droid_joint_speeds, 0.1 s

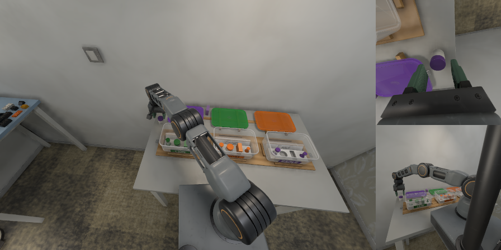R joints -30 73 36 0 71 38, 613 322 64, 0 0 -100, 13 99 0, 52. Torso joints 562. Base. Head -2 52. Camera 15 164 724, 61 -2 -79, -3 -100 0

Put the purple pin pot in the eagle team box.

[-0.01, 0.15, -0.09, 0.00, -0.04, -0.03, 0.59, 0.000, 0.000, 0.000, 0.00, 0.00, 0.00]
